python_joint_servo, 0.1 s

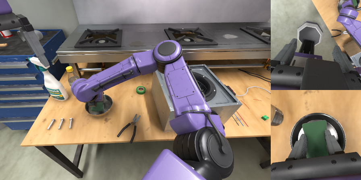R joints 116 42 53 105 -79 -90 -44, 565 -261 63, 35 -36 -87, -71 -70 1, 47. L joints 157 -11 48 50 40 -134 95, 421 -52 441, 0 0 -100, 0 -100 0, 94. Torso joints 624. Camera 106 -61 584, 49 -53 -69, -74 -68 0
right.servo_j([2.023, 0.732, 0.927, 1.836, -1.385, -1.571, -0.772])
right.gripper.move(0.047)
left.servo_j([2.745, -0.199, 0.831, 0.877, 0.701, -2.344, 1.661])
left.gripper.move(0.094)
torso.move(0.624)

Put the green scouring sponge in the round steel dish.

right.servo_j([1.967, 0.731, 0.929, 1.826, -1.446, -1.541, -0.760])
right.gripper.move(0.046)
left.servo_j([2.747, -0.197, 0.831, 0.884, 0.696, -2.336, 1.656])
torso.move(0.625)
